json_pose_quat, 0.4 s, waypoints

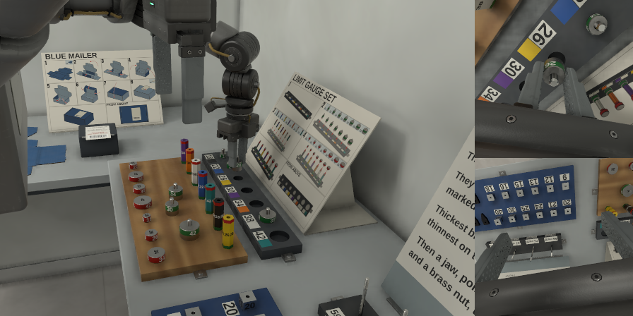R 312 -155 386, 0 0 -100, 0 100 0, 110. L 602 306 57, -1 -1 -100, 91 42 -1, 25. Base. Camera 172 -652 540, 37 83 -41, 92 -40 3
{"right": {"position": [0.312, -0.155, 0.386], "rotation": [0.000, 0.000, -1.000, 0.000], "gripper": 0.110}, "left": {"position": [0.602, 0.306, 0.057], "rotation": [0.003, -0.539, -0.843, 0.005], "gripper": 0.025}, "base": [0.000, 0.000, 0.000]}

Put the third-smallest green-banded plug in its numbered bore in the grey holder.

{"left": {"position": [0.607, 0.306, 0.039], "rotation": [0.001, -0.539, -0.842, 0.002], "gripper": 0.000}}
